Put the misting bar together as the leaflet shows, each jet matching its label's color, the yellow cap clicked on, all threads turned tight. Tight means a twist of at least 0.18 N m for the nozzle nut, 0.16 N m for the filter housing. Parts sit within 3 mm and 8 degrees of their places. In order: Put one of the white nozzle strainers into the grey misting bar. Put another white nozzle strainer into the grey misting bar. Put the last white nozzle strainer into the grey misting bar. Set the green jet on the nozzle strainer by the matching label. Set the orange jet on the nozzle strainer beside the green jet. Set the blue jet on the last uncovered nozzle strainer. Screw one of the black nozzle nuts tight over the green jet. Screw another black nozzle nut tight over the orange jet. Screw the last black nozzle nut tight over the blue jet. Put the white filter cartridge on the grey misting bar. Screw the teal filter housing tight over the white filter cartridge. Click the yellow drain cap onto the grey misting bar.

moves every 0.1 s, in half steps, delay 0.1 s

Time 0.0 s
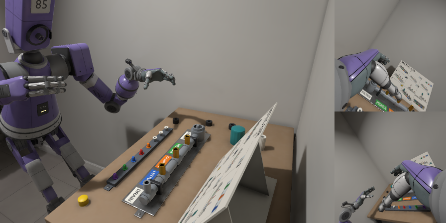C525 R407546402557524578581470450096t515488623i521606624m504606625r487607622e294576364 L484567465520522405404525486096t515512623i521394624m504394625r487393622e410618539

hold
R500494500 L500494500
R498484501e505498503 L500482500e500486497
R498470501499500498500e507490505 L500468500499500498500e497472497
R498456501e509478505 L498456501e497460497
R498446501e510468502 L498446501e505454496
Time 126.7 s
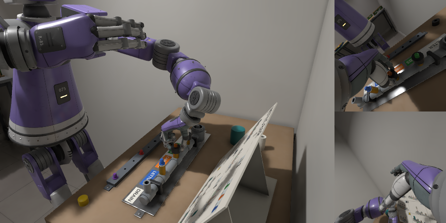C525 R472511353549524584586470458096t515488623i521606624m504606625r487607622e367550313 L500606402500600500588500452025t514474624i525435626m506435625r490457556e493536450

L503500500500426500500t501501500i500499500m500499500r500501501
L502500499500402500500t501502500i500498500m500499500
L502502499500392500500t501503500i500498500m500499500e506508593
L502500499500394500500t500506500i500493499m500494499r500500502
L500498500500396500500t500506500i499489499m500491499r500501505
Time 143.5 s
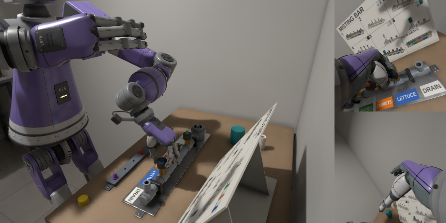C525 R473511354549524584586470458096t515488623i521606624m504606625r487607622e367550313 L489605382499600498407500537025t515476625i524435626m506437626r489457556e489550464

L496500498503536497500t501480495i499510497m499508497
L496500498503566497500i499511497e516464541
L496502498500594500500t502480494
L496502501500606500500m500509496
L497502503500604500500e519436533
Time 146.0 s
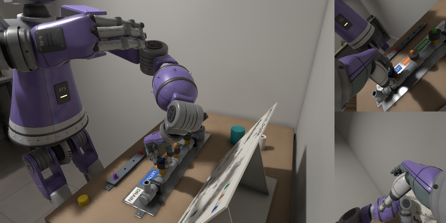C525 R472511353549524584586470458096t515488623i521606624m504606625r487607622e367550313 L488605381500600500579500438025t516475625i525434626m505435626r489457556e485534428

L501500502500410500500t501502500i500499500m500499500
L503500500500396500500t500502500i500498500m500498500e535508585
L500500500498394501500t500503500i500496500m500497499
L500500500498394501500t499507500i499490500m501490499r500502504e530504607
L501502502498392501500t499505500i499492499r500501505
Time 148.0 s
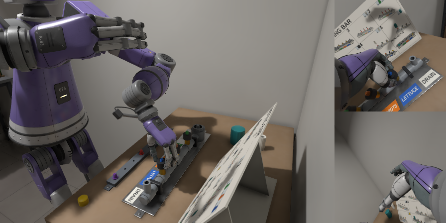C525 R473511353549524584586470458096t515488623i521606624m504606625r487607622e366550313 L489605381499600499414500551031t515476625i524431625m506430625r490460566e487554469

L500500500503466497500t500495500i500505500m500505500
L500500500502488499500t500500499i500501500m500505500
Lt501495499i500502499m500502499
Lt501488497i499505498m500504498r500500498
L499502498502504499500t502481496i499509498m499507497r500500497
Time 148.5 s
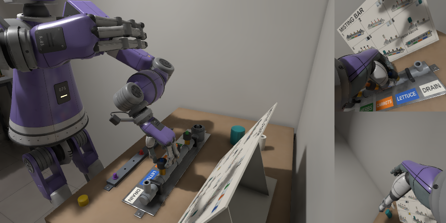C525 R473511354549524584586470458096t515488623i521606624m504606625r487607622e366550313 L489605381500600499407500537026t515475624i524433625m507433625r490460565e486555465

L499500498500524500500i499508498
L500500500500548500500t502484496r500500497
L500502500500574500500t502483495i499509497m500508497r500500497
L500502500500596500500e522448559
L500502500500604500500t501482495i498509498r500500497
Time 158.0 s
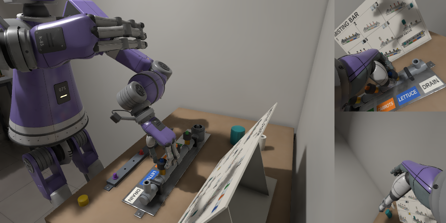C525 R473511353549524584586470458096t515488623i521606624m504606625r487607622e366550313 L489605381500600499408500540027t514475625i524433626m506433626r490460566e483560466

Lt501496499i500501500m500503499
L500502500t502489497i499504498m500505497r500500499
Lt503481495i498507498m500508496r500500497
L500500500502510499500t503479494i498509497m499510496
L500500500500532500500r500500497e515480524
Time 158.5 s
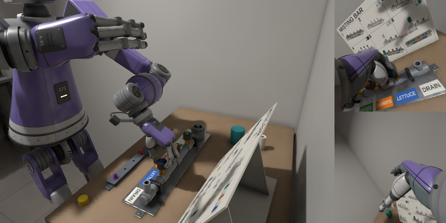C525 R473511354549524584586470458096t515488623i521606624m504606625r487607622e366550313 L489605381500600500408500540024t515473624i524433625m506434625r490460563e483561466

L500500500500560500500t502481494r500500497
L500500500500586500500
L500500500500598500500i499509498r500500497
L500502500501604502500e528436541
L499502498500602503500t500482495r500499497e532426518
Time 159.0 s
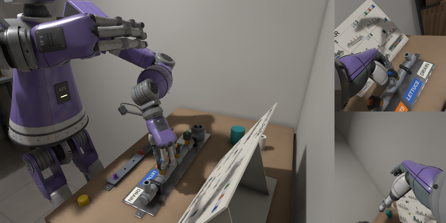C525 R473511354549524584586470458096t515488623i521606624m504606625r487607622e366550313 L489605382500600501461500592023t516472624i524433625m505435625r490460559e489549478

L499500498498592501500
L500500500498582501500
L500500500500578500500t499481495r500499498
L500500500500578500500
L500500500500580500500
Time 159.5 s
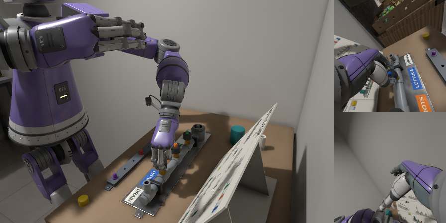C525 R472511354549524584586470458096t515488623i521606624m504606625r487607622e366550313 L489605382500600500537500593023t515473624i524434625m505435625r490458556e494538474

L500500500500590500500
L499500498500602500500
L499500498500606500500e493502403
L499500498500606500500
L499500498502608499500t498482494m501509496r499499500
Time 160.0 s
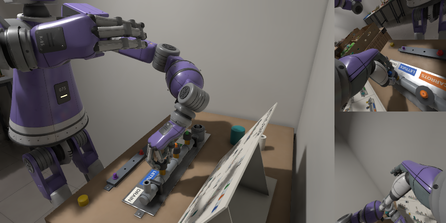C525 R473511354549524584586470458096t515488623i521606624m504606625r487607622e366550313 L489605381500600499596500528023t515472625i524433625m505434625r490458556e492540452

L497500500502606499500e476480391
L497500500502608499500
L498500501502604499500
L498500501502586499500e471486436
L499500498502562499500t499486496i499506498m500507497
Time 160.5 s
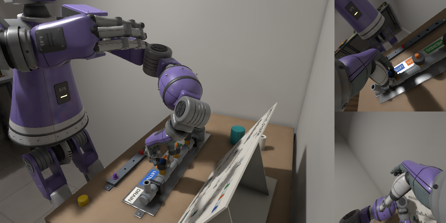C525 R473511353549524584586470458096t515488623i521606624m504606625r487607622e367550313 L489605381499600499580500441024t514473624i524434625m506434625r489457556e485536429

L499498498502514499500t500495499i500502499m500502499
L498498501502466499500t500501500i500499500m500499500
L498500501502428499500t500501500i500499500m500499500
L498500501502404499500t500501500i499498500m500499500e534510573
L501500502500396500500t501502500i500498500m500498500
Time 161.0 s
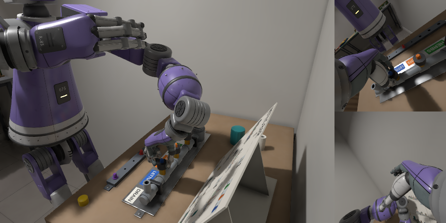C525 R473511353549524584586470458096t515488623i521606624m504606625r487607622e366550313 L488605381500600500596500472028t513475624i524432625m506432625r489457556e488537436

L501500502500394500500t501505500i500495500m500494500r500501502
L500500503498396501500t501507500i500494500m500493500r500501505e526508608
L500500503498394501500t501505500r501503507
L500500503498394501500r501502507
L501502502498396501500m500499500e508488589
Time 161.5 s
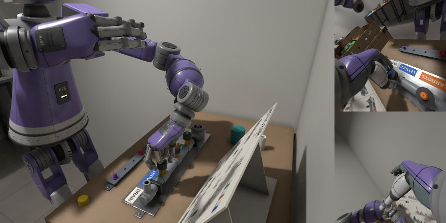C525 R473511354549524584586470458096t515488623i521606624m504606625r487607622e366550313 L489605381501600500577499564041t515482624i524425625m506425625r490460563e494539463

L498502501498404501500r500500503
L498500501500418500500
L496500501498426501500e497498538
L497500500498426501500e483536537
L497500500498422501500e470572532
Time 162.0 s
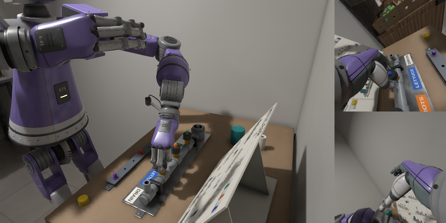C525 R473511353549524584586470458096t515488623i521606624m504606625r487607622e367550313 L488605382500600500509500600042t515482624i524425625m506425625r490460566e494538477

L500498500500416500500e461588519
L503502500500404500500
L503500497500396500500t500495500i500505500m500505500
L502498499499392498500
L500500500500404497500t500495500i500505500m500505500
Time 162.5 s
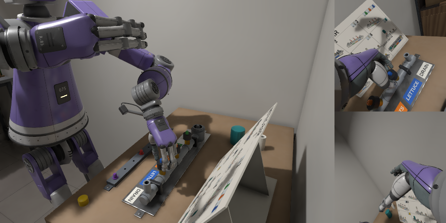C525 R473511354549524584586470458096t515488623i521606624m504606625r487607622e367550313 L489605381499600499429500571035t515479624i524429625m506428625r490460566e484558474

L500502500502422499500t500495500i500505500m500505500
L500502500503450500500t500496500i500505500m500505500
L498502501503478500500t500501500i500505500m500505500
L500500500502494499500t500501500i500505500m500501500
Lt501493498i499502499m500503498
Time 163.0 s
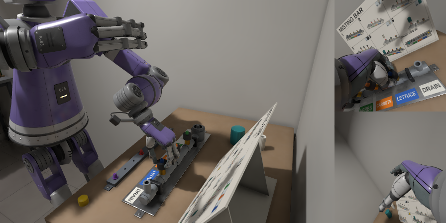C525 R473511353549524584586470458096t515488623i521606624m504606625r487607622e367550313 L489605381500600499407500537028t515477625i524435626m506433626r490460566e480564465

Lt501485497i499505498m500506497r500500497
L498502501500514500500t501482496i498507498m500508497
L498500501500536500500t501487497i499506498m500506498r500500497
L500500500500562500500i499507498m500507498r500500497e523466548
L500502500500586500500t500487497
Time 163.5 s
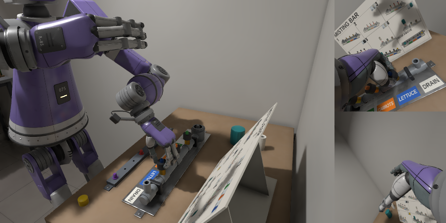C525 R473511353549524584586470458096t515488623i521606624m504606625r487607622e367550313 L489605381500600500419500559025t515474624i524435625m506434625r490460562e483561471

L500500500500602500500t501485496i499508498m499508497r500500497
L498502501501606502500t501483496i499509498m499509497r500499497
L498502501501602502500t501483495e534430519
L498500501498592501500r500499498
L501502502498582501500r500499498
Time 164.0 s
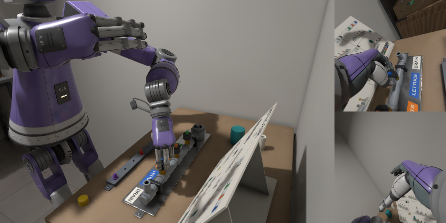C525 R473511353549524584586470458096t515488623i521606624m504606625r487607622e366550313 L488605381500600500497500600024t515473624i524435625m506434625r490459558e491545479

L501502502500582500500
L500500500500584500500
L500500500500588500500i498509497r500499499
L500500500500598500500
L500500500500604500500
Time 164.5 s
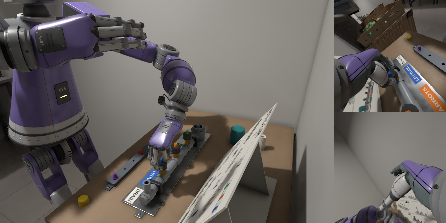C525 R473511354549524584586470458096t515488623i521606624m504606625r487607622e366550313 L489605382500600500571500571024t515473624i524435625m506434625r490457556e493543467

L500500500500606500500e495492396
L500500500500606500500
L499500498502606499500e482478389
L499500498500606497500
L500500500500608497500e467476403
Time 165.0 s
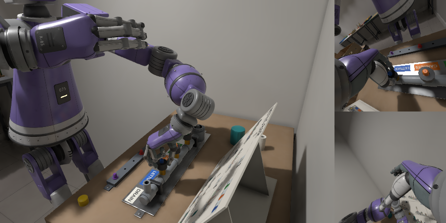C525 R473511354549524584586470458096t515488623i521606624m504606625r487607622e367550313 L489605381499600499598500482024t516474624i524435625m505435625r490457556e489540439

L500500500500598497500t499483495
L500500500502578499500
L500500500502542499500t499490498i499505499m500504499
L499500498500494497500t500499500i500501500m500501500
L499500498499450498500t500501500i500499500m500499500
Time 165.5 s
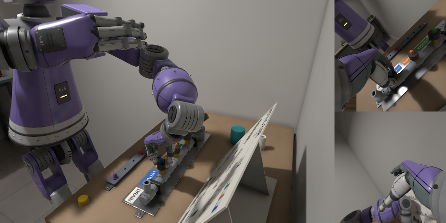C525 R473511353549524584586470458096t515488623i521606624m504606625r487607622e366550313 L489605381500600500577500436025t515475624i524434625m505434626r490457556e484537428

L500500500500416500500t501501500i500498500m500498500e530508558
L501500502500400500500t501502500i500498500m500497500
L501500502500394500500t501502500i500498500m500497500
L501500502500394500500t500506500i500493500m500493500r500501503e526514605
L501500502498394501500t500505500r500502506
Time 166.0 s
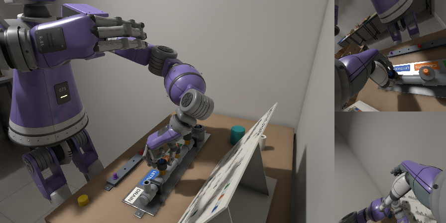C525 R473511354549524584586470458096t515488623i521606624m504606625r487607622e367550313 L488605381500600500598500518033t515478624i524430625m505430625r490457556e492540449

L501500502498392501500m501495500r500503507
L501502502498394501500t500501500i500498500r500502506e508498602
L500500500499398498500r500500504
L500500500499408498500r500500503
L498502501498416501500
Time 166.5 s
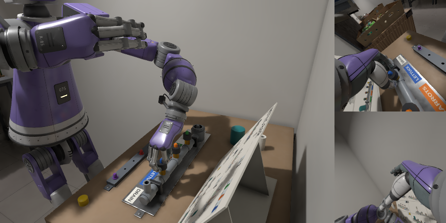C525 R473511354549524584586470458096t515488623i521606624m504606625r487607622e367550313 L489605381501600501543499590042t515482624i524425625m506425625r490460565e494539473

L497500500498420501500r500500501e486526543
L496498498498418501500e468566536
L498502501500412500500e462576520
L503500500499402498500
L502500499499396498500t500495500i500504500m500505500
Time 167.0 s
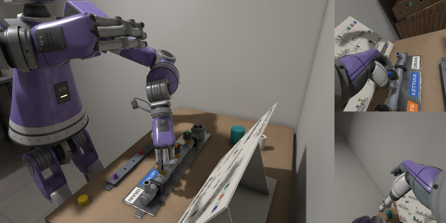C525 R473511354549524584586470458096t515488623i521606624m504606625r487607622e367550313 L488605382500600500464500593042t515482624i524425625m506425625r490460566e487553479

L502498499500396500500i500505500
L500500500500400500500t500495500i500505500m500505500
L499500498502418499500t500496500i500505500m500506500
L500502500502444499500t500496500i500505500m500505500
L498502501502474499500t500496500i500505500m500506500
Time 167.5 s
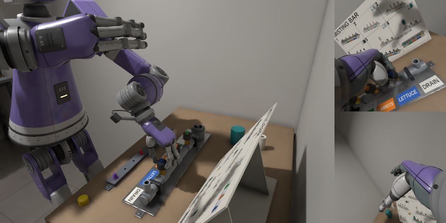C525 R473511353549524584586470458096t515488623i521606624m504606625r487607622e366550313 L489605381500600499408500540028t515476625i524433625m506433626r490460566e479565467

Lt500501500i500505500m500501500
Lt500495499i499502500m500503499
Lt501488497i499505498m499506497r500500497
L498502501501508502500t502480495i498508497m499510496e509492505
L500502500500530500500t502479494i498510497m499511496r500500497e516482523
L500500500500556500500t502479494i498511497m500511496r500500497
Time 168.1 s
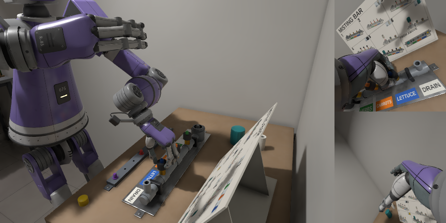C525 R473511353549524584586470458096t515488623i521606624m504606625r487607622e367550313 L489605381500600499409500542024t515474624i524434625m506434625r490460563e480564468

L500500500500582500500
L500502500500602500500i499511497r500500497
L498502501500608500500r500499497e534434545
L498502501500604500500e539424522
L497502500500594503500t500480494r500499497e542416497
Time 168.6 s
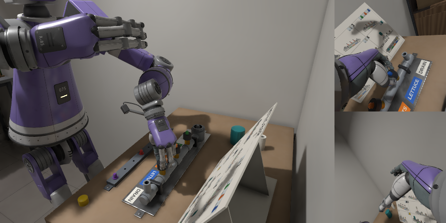C525 R473511354549524584586470458096t515488623i521606624m504606625r487607622e366550313 L489605381501600500471500596023t516473624i524434625m506435625r490459559e489549479

L498502501500582503500e539414478
L501500502498576501500e526438469
L501500502500578500500r500499499
L500500500500578500500
L500500500500588500500
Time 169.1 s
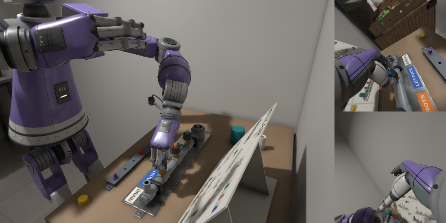C525 R472511353549524584586470458096t515488623i521606624m504606625r487607622e366550313 L489605381500600500545500590023t516473624i524435625m506435625r490458556e494538471

L500500500500600500500
L500500500500598500500
L500500500500588500500e491496412
L500500500500572500500
L500500500500560500500
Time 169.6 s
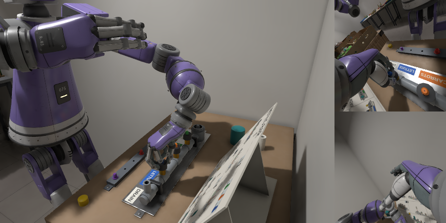C525 R473511353549524584586470458096t515488623i521606624m504606625r487607622e366550313 L489605381500600499596501527023t516473624i524435625m506435625r490458556e492539450

L500500500502552499500
L498500501500552497500t498480494r500499500
L498500501500552497500
L500500500500552500500t495480494
L501500502500552500500e485488453
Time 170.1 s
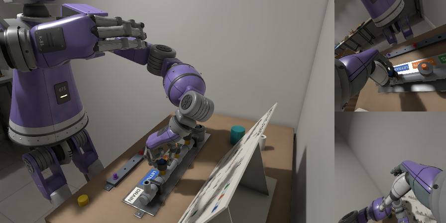C525 R473511353549524584586470458096t515488623i521606624m504606625r487607622e366550313 L489605381500600499598500478023t519473624i524435625m505436625r490457556e488538436

L501500502502550499500
L501500502502538499500t493480494
L501500502500524500500
L501500502500516500500t491480494m501508497
L501500502500500500500t490480493
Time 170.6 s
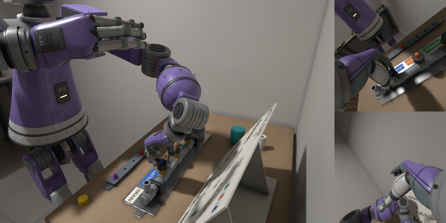C525 R472511353549524584586470458096t515488623i521606624m504606625r487607622e367550313 L488605381499600499585500447023t520473624i524434625m505437625r490457556e485537429

hold
Lt489480493
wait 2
Lt494483495i499510497m500507497
L500500500500504500500t495492498i499505499m500503499
Lt500501500i500499500m500499500
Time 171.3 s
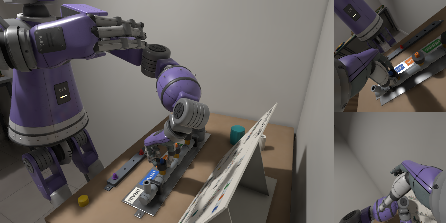C525 R473511353549524584586470458096t515488623i521606624m504606625r487607622e367550313 L488605381499600500586501448023t519473624i524434625m505436625r490457556e485537430

hold
Lt499501500i500499500m500498500
Lt499502500i500498500m500498500
Lt499504500i500496500m500496500
L500500500t497510500i500491500m501488500r500502504
Lt497507500r500501505
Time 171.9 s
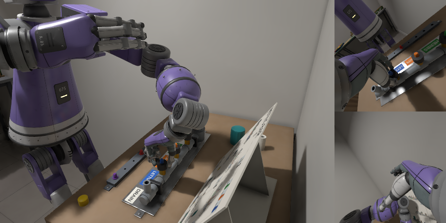C525 R473511354549524584586470458096t515488623i521606624m504606625r487607622e367550313 L488605381499600500585501447032t519478624i524429626m505431626r490457556e485537430

Lt497504500m501493500r500501505
Lr500501505
Lr500501504
L500492500t499500500r500501504
L500482500500496500500
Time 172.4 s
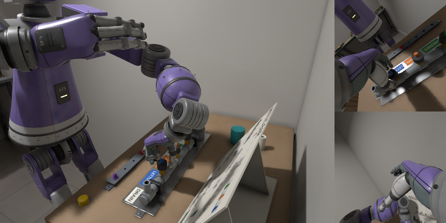C525 R473511354549524584586470458096t515488623i521606624m504606625r487607622e367550313 L488605381499600500585500447046t516484625i524423626m506422626r490459564e485537430

L500474500502482499500
L501470502506466498500i500501500m500501500
L505466506509444498500
L513464513510426497500e531486560
L522470524512418498500e532486574
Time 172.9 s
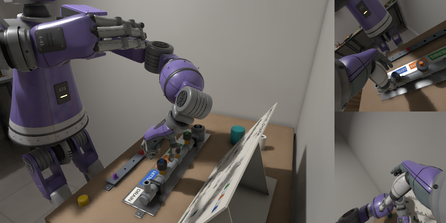C525 R473511353549524584586470458096t515488623i521606624m504606625r487607622e367550313 L489597382501600504597500477046t515484625i524423626m506423626r490459566e490534439

L532478533511416501500e528492583
L539486538511416504500e522496588
L541490541512416506500
L541492541511418507500
L540494540509420508500
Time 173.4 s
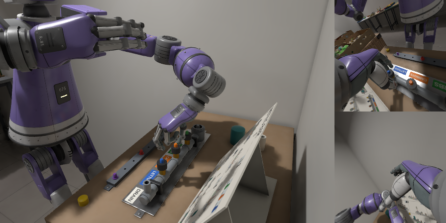C525 R473511354549524584586470458096t515488623i521606624m504606625r487607622e366550313 L498592391492599513586500552045t515484625i524423626m506423626r490459566e496532462

L543496540509418511500e501494590
L543496540507418512500e495490586
L544496542504418512500e490492586
L546498540504418512500e484492585
L544502542503416513500e482492582
